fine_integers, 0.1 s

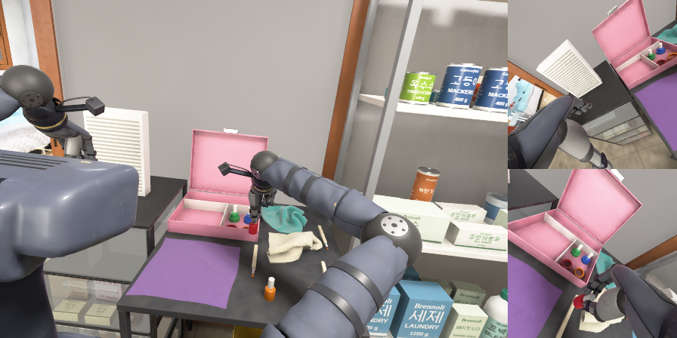R 584 -280 138, -1 0 -100, 99 -14 -1, 6, tips 16 35 124, 24 56 126, 6 57 126, -10 42 56, -22 42 51. L 483 146 287, 0 0 -100, -100 0 0, 96, tips 15 12 123, 21 -106 124, 4 -106 125, -13 -107 122, -28 -104 102. Base. Camera -154 -187 545, 94 -10 -33, -7 -99 9
58369,-28037,13784,-23702,-20536,83,612,1563,3540,12449,2392,5593,12557,635,5711,12587,-977,4248,5568,-2220,4168,5064,48257,14646,28721,22224,-22203,-13,9600,1506,1201,12308,2108,-10565,12424,399,-10618,12530,-1253,-10691,12154,-2813,-10437,10222,0,0,0

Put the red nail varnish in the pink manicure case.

62616,-25833,13772,-23757,-20552,-17,0,1659,4969,11960,2232,4948,12330,530,4802,12179,-985,4265,5554,-2193,4168,5054,48252,14676,28728,22209,-22201,-13,9600,1506,1201,12308,2108,-10565,12424,399,-10618,12530,-1253,-10690,12154,-2813,-10437,10222,1,3,1
